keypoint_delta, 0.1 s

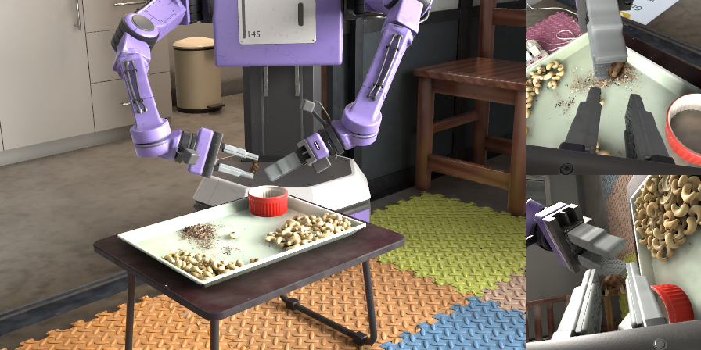R -40 450 1497, 94 34 10, -30 91 -29, 28. L 9 467 1499, -88 47 -7, 10 34 94, 27. Camera 884, -1 30 95, 100 3 0

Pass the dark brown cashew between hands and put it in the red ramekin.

R500500500499504499502496501 L485495503500501500500501500
